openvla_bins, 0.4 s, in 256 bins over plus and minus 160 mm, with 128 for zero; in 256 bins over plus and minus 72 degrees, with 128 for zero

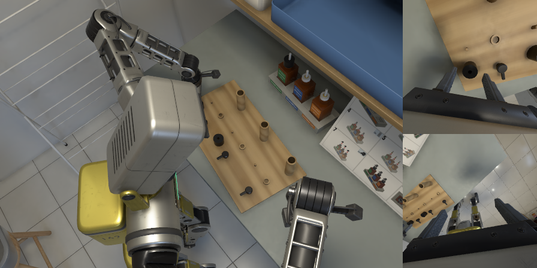R 221 206 817, 13 46 88, 12 87 -48, 110. L -13 -126 1381, 14 46 88, -3 89 -46, 59. Base. Camera 2049, -13 -47 -88

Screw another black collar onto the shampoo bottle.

128 128 128 128 128 128 255 128 135 140 128 128 128 137 128 128 128
